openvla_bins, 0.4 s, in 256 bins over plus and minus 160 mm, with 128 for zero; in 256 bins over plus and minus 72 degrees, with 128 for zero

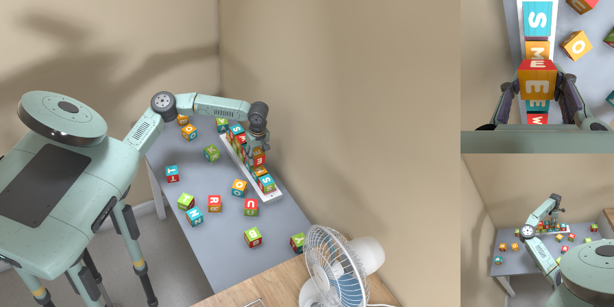R 108 12 1961, 1 66 75, -90 34 -28, 50. Camera 1620, -1 -66 -75

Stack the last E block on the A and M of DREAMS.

129 132 134 128 128 128 89
